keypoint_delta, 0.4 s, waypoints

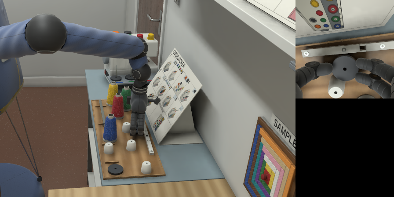R 22 885 1476, 0 100 0, 0 0 -100, 44, tips 0 -35 159, 15 31 160, -15 32 160. Base. Camera 905, 3 45 89, 100 -8 0

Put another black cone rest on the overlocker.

R501478500500500485500500515t500504498i500497499m500495499 B500500500
